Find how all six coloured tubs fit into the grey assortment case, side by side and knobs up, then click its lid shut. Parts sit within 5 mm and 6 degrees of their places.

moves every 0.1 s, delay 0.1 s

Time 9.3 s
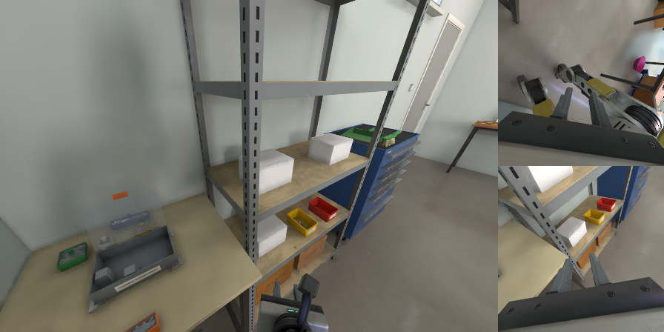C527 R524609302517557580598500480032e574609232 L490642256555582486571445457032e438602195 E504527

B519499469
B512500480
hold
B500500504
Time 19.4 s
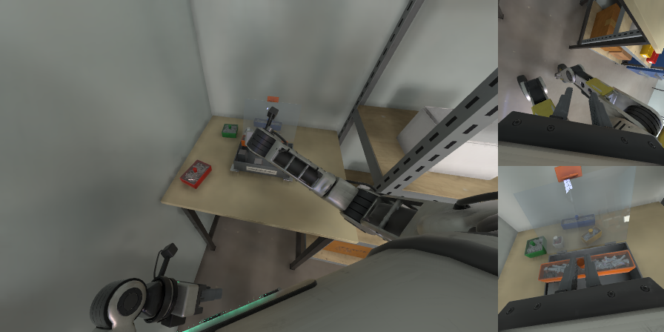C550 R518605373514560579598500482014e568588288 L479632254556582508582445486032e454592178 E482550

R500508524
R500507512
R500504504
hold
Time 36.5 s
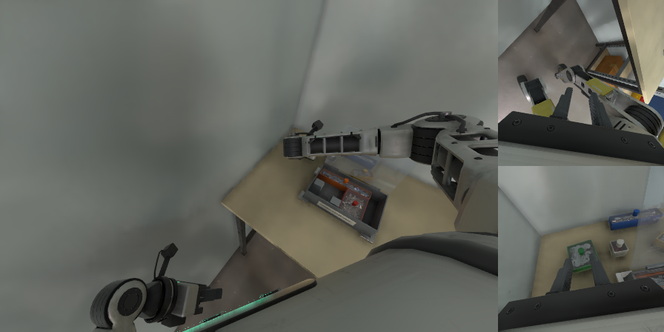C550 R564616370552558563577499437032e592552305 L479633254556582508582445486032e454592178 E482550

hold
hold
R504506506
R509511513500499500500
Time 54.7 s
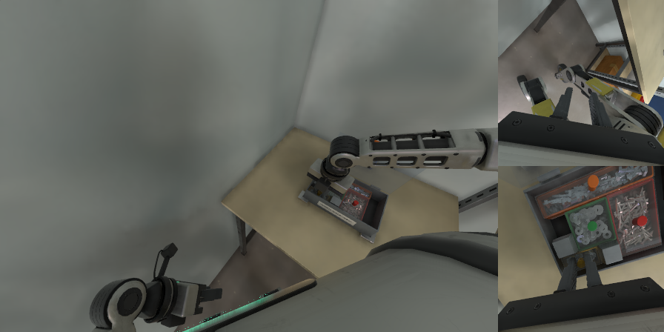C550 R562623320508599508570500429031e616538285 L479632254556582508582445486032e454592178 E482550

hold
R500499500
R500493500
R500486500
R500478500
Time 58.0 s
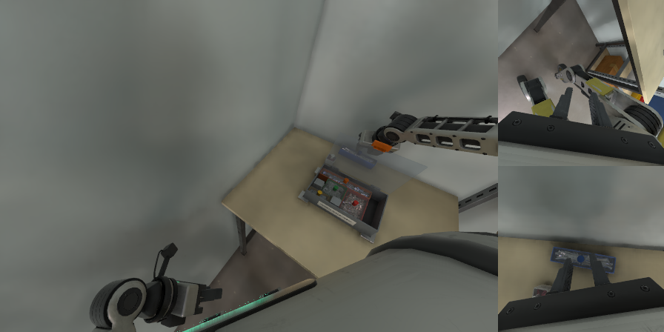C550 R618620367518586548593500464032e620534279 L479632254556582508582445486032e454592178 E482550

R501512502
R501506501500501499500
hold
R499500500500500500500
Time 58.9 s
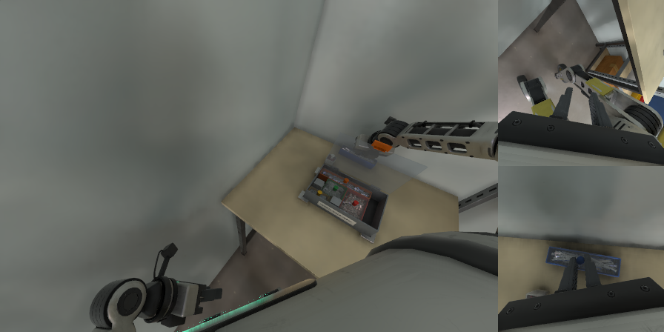C550 R619624367519586548593500463014e618537282 L479632254556582508582445486032e454592178 E482550

R500499500
R500493500
R498485501
R487477507
R475472514
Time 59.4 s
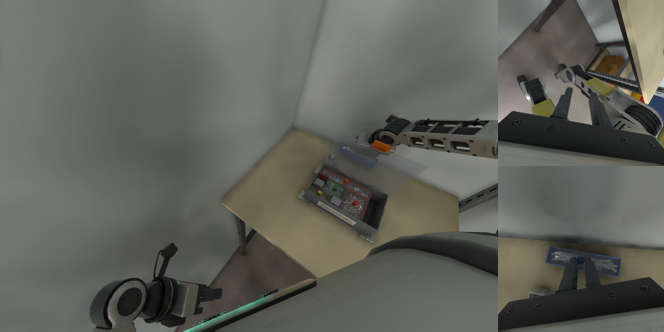C550 R618621367519586548593499464014e618536281 L479632254556582508582445486032e454592178 E482550

R463471520
R459472522500502500500
R456473521500505500500e484499525
R455474519500507500500e482498525
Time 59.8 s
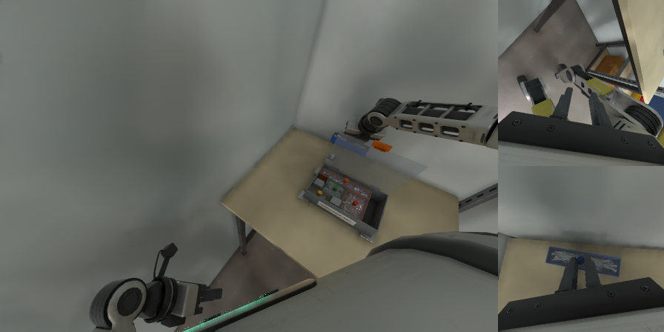C550 R604610375520586547593499462014e616536286 L479632254556582508582445486032e454592178 E482550

R453475516501508500500
R452477510500509500500
R451479503500511500500
R451481495500513500500
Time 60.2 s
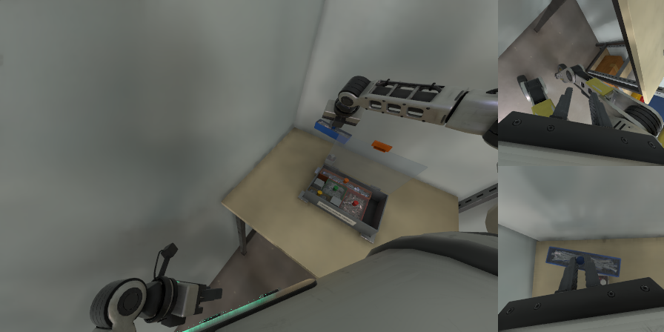C550 R585599382525586545587499452014e607536297 L479632254556582508582445486032e454592178 E482550

R453488482500514500500
R457493471501515500500
R465499460500516500500
R474504452500517500500
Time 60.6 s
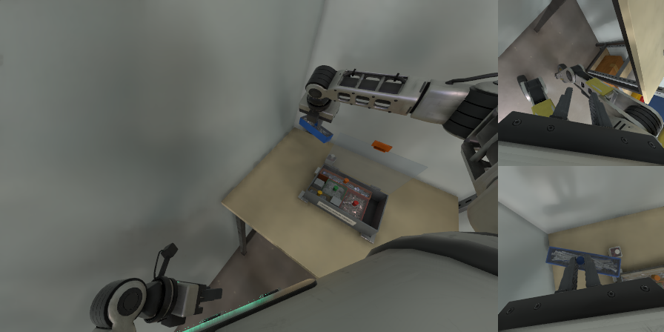C550 R564594376534586539576500434014e598537306 L479632254556582508582445486032e454592178 E482550

R486507447500518500500
R496508445499519500500e503504497
R505508445499520500500e509503493
R511509446499520500500e512504490
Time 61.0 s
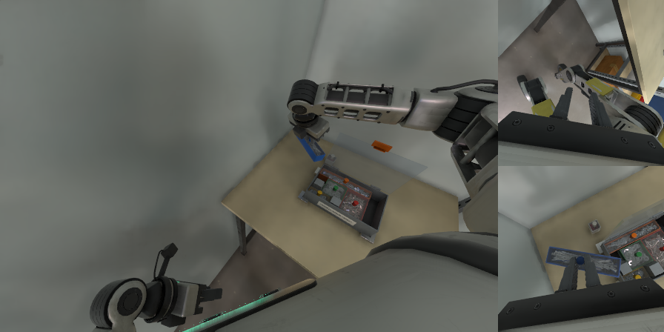C550 R557596354543585529556500417014e597539306 L479632254556582508582445486032e454592178 E482550

R517510447499519500500e517504486
R521510449499519500500e518503484
R526510452499520500500e522500480
R531509455499520500500
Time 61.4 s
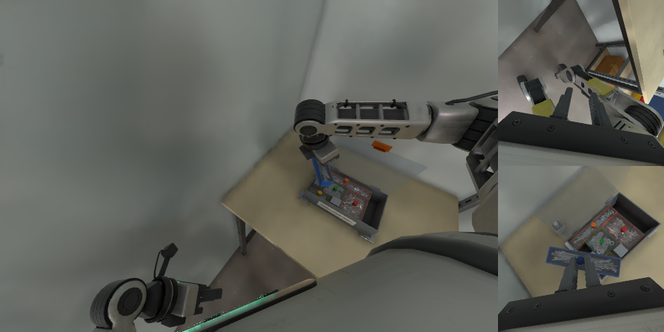C550 R562599332549586516530500405014e603541301 L479632254556582508582445486032e454592178 E482550

R538508459499520500500
R542507463499520500500
R546506469499519500500
R548505474499518500500
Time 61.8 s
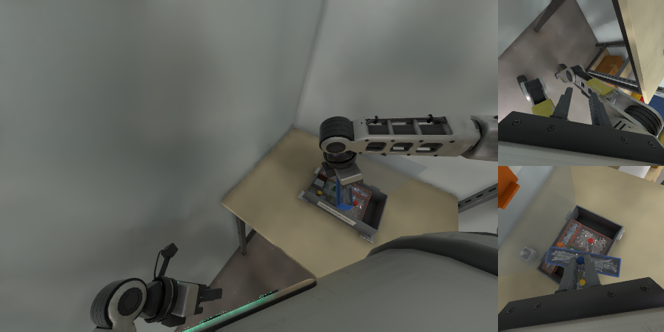C550 R577603314551586501501500400014e614538288 L479633254556582508582445486032e454592178 E482550

R547505480499517500500
R543506485500515500500
R531509490500511500500
R517510494500507500500
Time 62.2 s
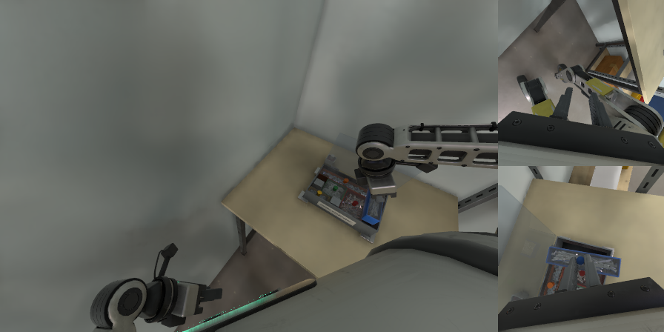C550 R597606305549586487476499403014e623530272 L479633254556582508582445486032e454592178 E482550

R507507498
R502502500500501499500
hold
hold
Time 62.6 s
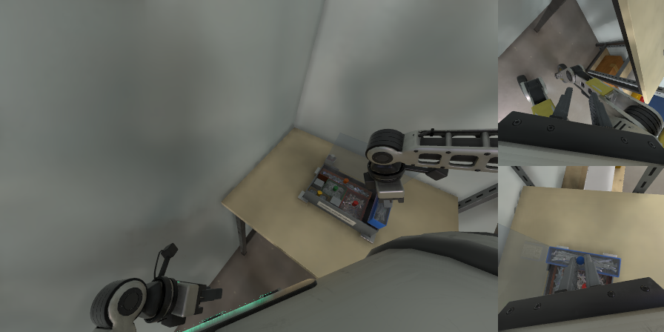C550 R602609303549586484470499405014e623528270 L479633254556582508582445486032e454592178 E482550

R499502502
R499505503
R500511503
R500516501
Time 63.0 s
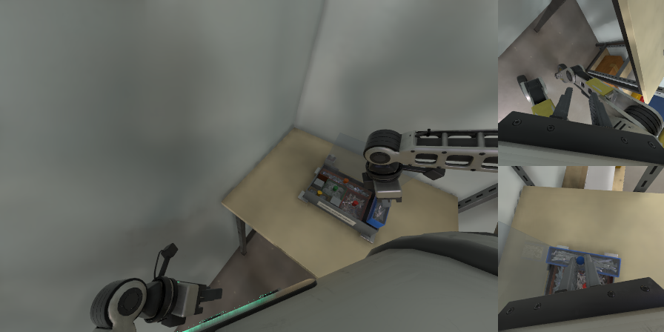C550 R602610304549586484470499405014e623529271 L479633254556582508582445486032e454592178 E482550

R500518500
R499517500
R499516500
R500515500
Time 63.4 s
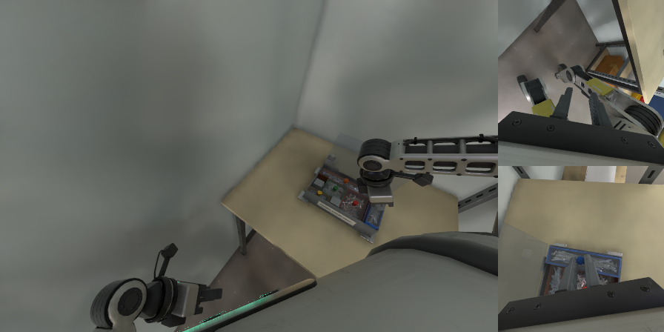C550 R602617304549586484470499405014e622532274 L479633254556582508582445486032e454592178 E482550

R500512500
R500507500
R499503500
hold
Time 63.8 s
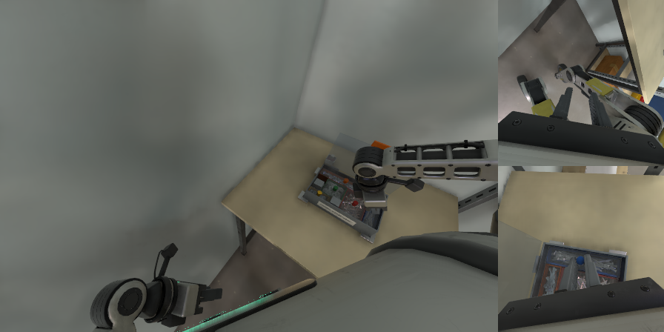C550 R602623304549586484470499405014e621534276 L479633254556582508582445486032e454592178 E482550

hold
hold
R500500500500500500514
R500500500500500500507
hold
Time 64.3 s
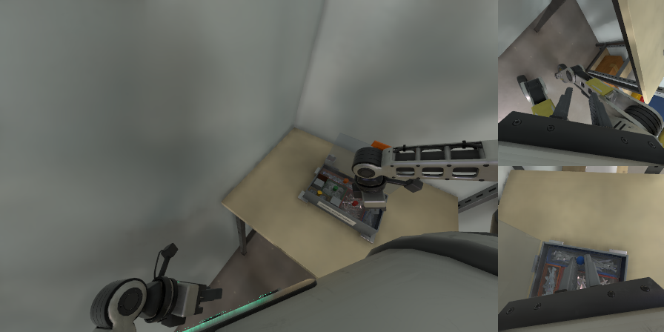C550 R602623304549586484470499405016e621534277 L479633254556582508582445486032e454592178 E482550

hold
R500496500
R500490500
R500482500
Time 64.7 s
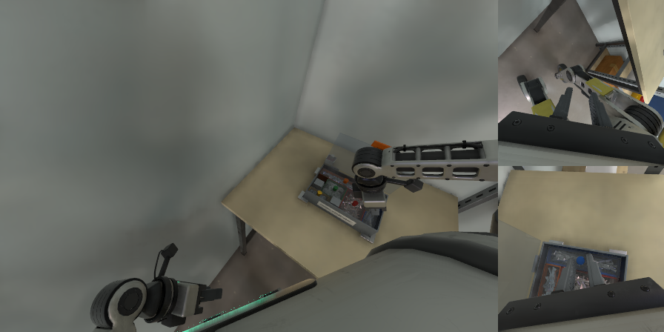C550 R602623304549586484470499405021e621534276 L479633254556582508582445486032e454592178 E482550

R500475500
R492475503500502502500
R477483510502506506500
R464492517503509508500
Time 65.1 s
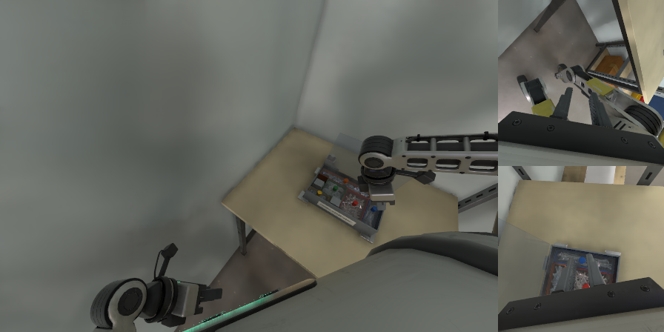C550 R600613305548586484469499405021e622531273 L479633254556582508582445486032e454592178 E482550

R456499522503509508500
R453502526502508506500
R454503528501508503500e475518538
R457503530501506501500e470516539
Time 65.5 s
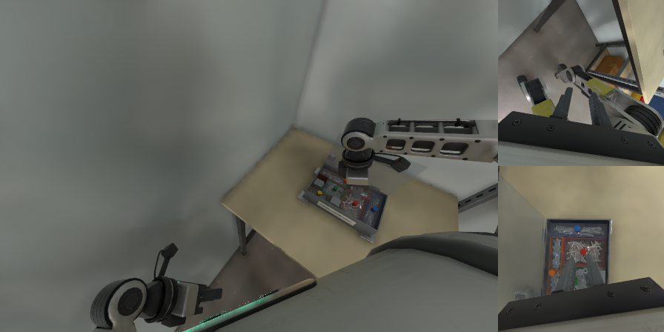C550 R583612314536592482457499410021e617537283 L479633254556582508582445486032e454592178 E482550

R460502534500504500500e467515537
R467502539499503499500e465513534
R476502545499502497500
R488501548498501495500
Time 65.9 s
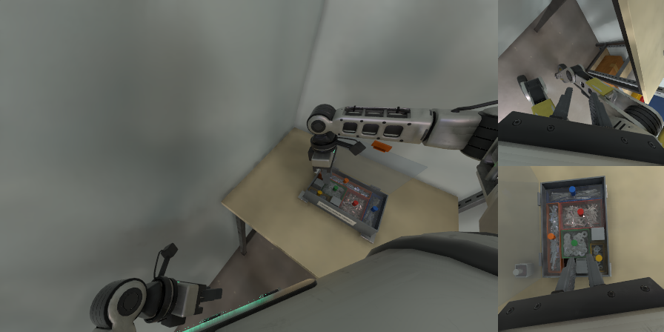C550 R566612329535591479450499413021e603543300 L479632254556582508582445486032e454592178 E482550

R500501549497500494500
R512501550497499493500
R522503548497497492500
R528504543497496492500
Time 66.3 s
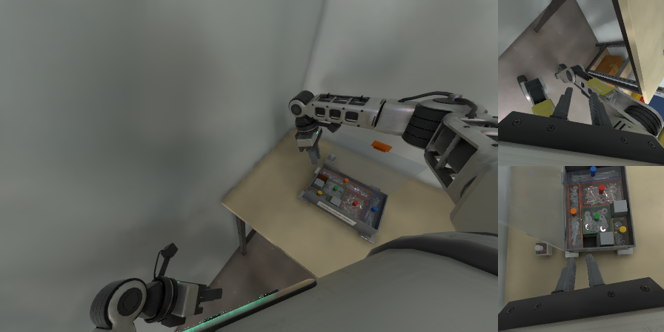C550 R565613350542587474449499414021e587546311 L479632254556582508582445486032e454592178 E482550

R530507537497495491500
R528507526497495492500
R523508512498496494500
R517507503499498496500
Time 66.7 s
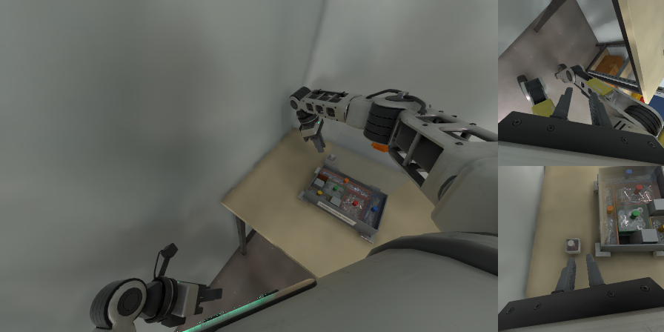C550 R576615365553580472454499411021e572548316 L479632254556582508582445486032e454592178 E482550

hold
R502501500500499499500
R501500500
hold
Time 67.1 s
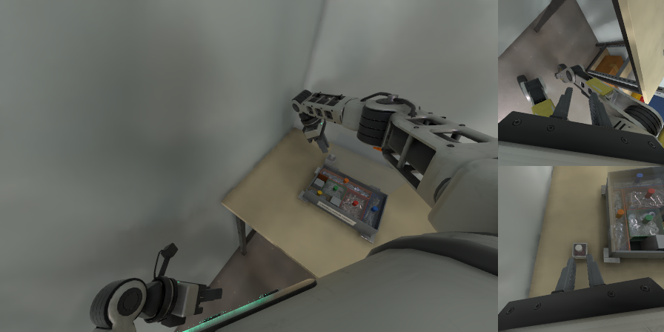C550 R581617366556578472456500410021e570549317 L479632254556582508582445486032e454592178 E482550

R505503498500500500511
R512509495
R517513493
R518514492
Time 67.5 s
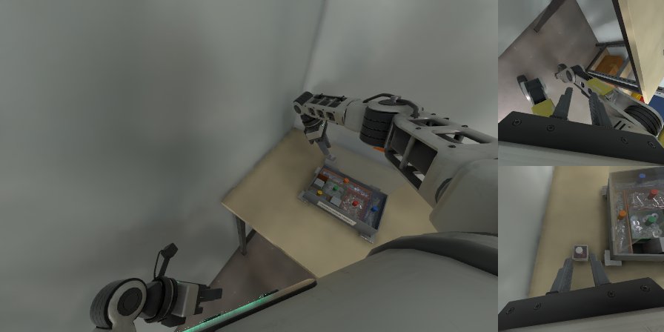C550 R583619365556578472456500410032e572550316 L479632254556582508582445486032e454592178 E482550

R515512493
R512509495
R507505497
hold
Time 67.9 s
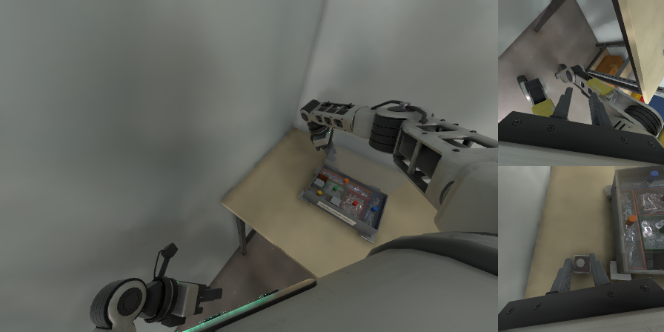C550 R589624362556578472456500410032e577552314 L479632254556582508582445486032e454592178 E482550

hold
hold
R500500500500500500468
hold
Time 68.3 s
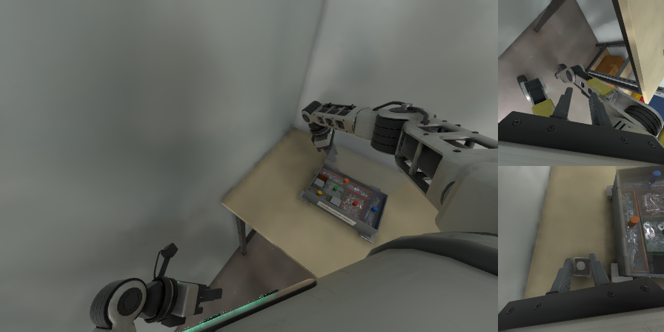C550 R590624361556578472456500410032e577552313 L479632254556582508582445486032e454592178 E482550

hold
hold
R500496500
R500490500
R500483505500497500500
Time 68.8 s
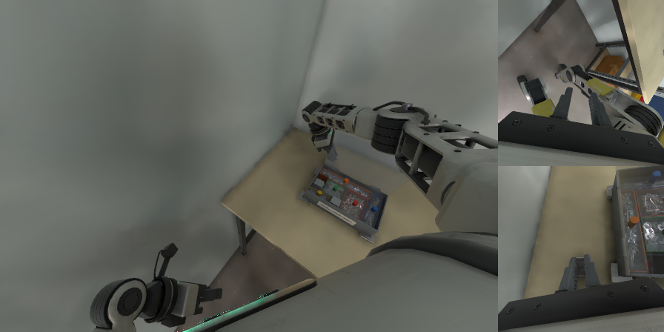C550 R590624361556578472456500410013e578552313 L479632254556582508582445486032e454592178 E482550

R499479515500491500500
R492477518500486500500e501484504
R482478514500483499500
R474479503500482499500
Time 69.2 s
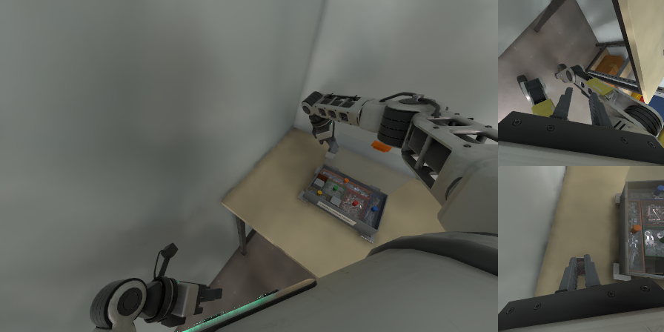C550 R589615366559578479467500406013e579547314 L479632254556582508582445486032e454592178 E482550

R468482491500483500500
R465485481500485500500
R463488475500487500500
R466493467499492500500
